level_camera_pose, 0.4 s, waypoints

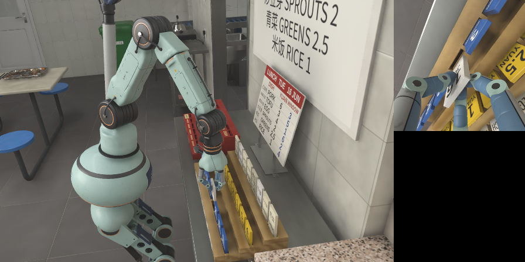R 19 704 911, 0 100 -1, 99 0 13, 2, tips 0 -12 146, 5 5 145, -5 5 144. Base. Camera 815, -3 46 88, 100 6 0
R505676478500600499599500513002t500500500i500500500m500500500 B500500500

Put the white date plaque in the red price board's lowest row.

R503658493500600499599500513028t500527482i474479475m528482474
